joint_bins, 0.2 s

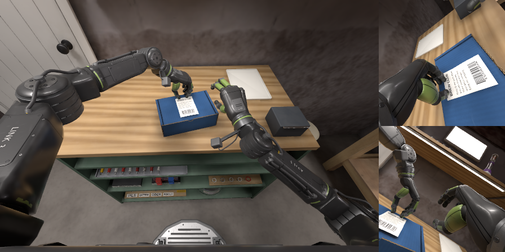R joints 20 37 -41 124 -32 -38 67, 527 -97 189, 82 27 -50, 48 15 87, 39, tips 15 20 124, 24 74 125, 7 74 125, -10 41 66, -22 39 60. L joints 85 16 -95 54 110 -49 -39, 632 27 95, 6 1 -100, -40 92 -2, 19, tips 14 -30 124, 21 -63 125, 4 -64 126, -13 -65 122, -28 -67 110. Torso joints 456. Base. Head 0 52. Camera 97 -1 559, 62 0 -79, 0 -100 0

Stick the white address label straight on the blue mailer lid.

129 130 129 128 130 129 128 107 128 128 128 128 128 128 128 128 128 128 128 128 128 128 128 128 128 128 128 128 128 128 60 128 128 128 128 128 128 128 128 128 128 128 128 128 128 128 128 128 128 128 128 128
